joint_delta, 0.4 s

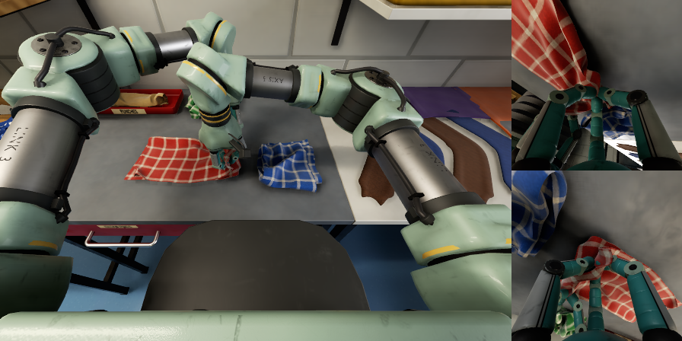R joints 91 2 -81 96 -137 124 130, 439 79 821, 8 -1 -100, -18 98 -2, 3, tips 0 -12 143, 6 3 142, -9 2 141. L joints 102 14 -103 65 -100 119 1, 528 78 829, -32 -4 -94, 94 -14 -32, 2, tips 0 9 143, 8 -4 143, -7 -4 142. Torso joints 178. Base. Head 0 52. Camera 102 1 1207, 62 0 -79, 0 -100 0

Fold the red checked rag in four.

R539491504523487512522513t500520487i476487481m525488482 L523508498513501513494517t500480487i474515480m524514481 B500500500
